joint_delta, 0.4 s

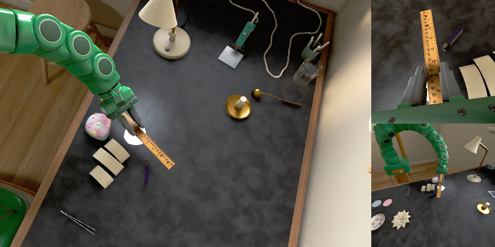R joints -27 16 -30 18 -14 18 -68, 594 454 89, 66 -34 -68, -46 -89 -1, 25. Camera 738 135 1009, -1 39 -92, 95 30 12

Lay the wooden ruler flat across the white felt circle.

R497521497497452499569475
